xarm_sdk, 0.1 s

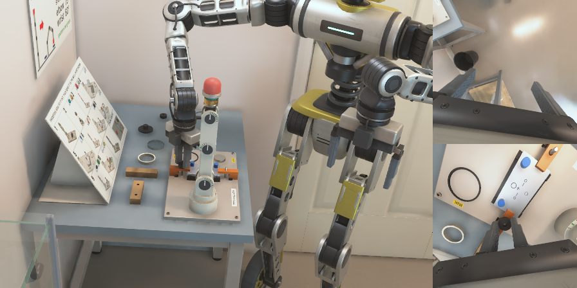R 362 -318 60, 0 1 -100, 21 98 0, 24. L 528 235 353, 0 0 -100, 0 100 0, 110. Base. Camera 1469 452 936, -74 -44 -51, -55 83 8
right.set_servo_cartesian([361.6, -318.1, 60.2, 179.7, -0.2, 167.6])
right.set_gripper_position(182)
left.set_servo_cartesian([528.4, 234.8, 353.1, 180.0, 0.0, 180.0])
left.set_gripper_position(850)
base.move(0.0, 0.0, 0.0)

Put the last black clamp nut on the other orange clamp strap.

right.set_servo_cartesian([361.8, -318.3, 61.9, 179.8, -0.2, 139.9])
right.set_gripper_position(95)
left.set_servo_cartesian([528.0, 234.8, 353.1, 180.0, 0.0, 180.0])
